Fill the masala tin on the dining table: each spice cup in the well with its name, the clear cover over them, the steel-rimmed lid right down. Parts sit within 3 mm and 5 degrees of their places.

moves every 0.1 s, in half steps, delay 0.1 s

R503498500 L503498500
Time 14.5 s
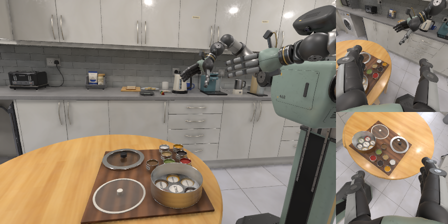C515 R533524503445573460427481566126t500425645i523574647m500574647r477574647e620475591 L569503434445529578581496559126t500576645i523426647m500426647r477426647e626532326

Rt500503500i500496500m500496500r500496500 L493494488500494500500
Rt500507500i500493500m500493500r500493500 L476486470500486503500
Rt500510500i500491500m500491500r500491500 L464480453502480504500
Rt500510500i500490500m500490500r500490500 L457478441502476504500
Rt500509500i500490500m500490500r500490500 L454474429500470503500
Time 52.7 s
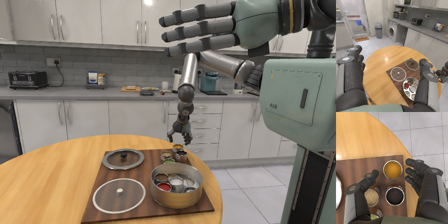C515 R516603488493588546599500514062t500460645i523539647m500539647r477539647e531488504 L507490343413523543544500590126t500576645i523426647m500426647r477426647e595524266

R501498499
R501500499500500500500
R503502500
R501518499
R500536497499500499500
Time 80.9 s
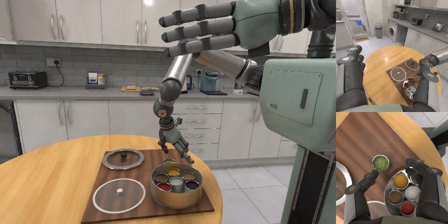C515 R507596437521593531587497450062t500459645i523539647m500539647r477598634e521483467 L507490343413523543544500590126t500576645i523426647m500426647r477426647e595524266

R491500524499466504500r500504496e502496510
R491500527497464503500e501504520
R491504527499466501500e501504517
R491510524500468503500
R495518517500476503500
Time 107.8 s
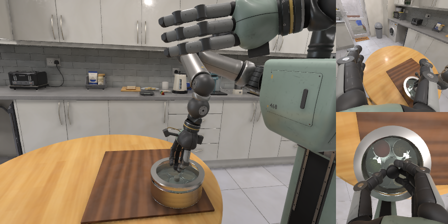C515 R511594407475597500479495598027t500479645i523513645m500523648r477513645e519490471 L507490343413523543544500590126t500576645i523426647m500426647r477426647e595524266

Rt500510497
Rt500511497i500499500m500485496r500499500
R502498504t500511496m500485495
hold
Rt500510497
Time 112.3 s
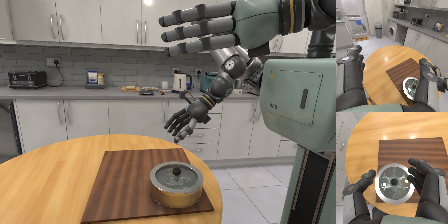C515 R506562406431571486480500598075t500453645i523545647m500546647r477545647e534461465 L507490343413523543544500590126t500576645i523426647m500426647r477426647e595524266

hold
hold
hold
hold
hold
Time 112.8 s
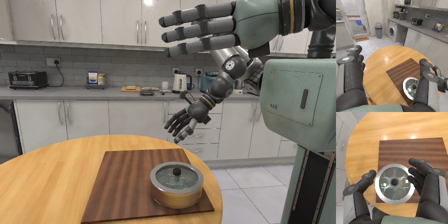C515 R506562406431571486480500598075t500453645i523545647m500546647r477545647e534461465 L507490343413523543544500590126t500576645i523426647m500426647r477426647e595524266

done
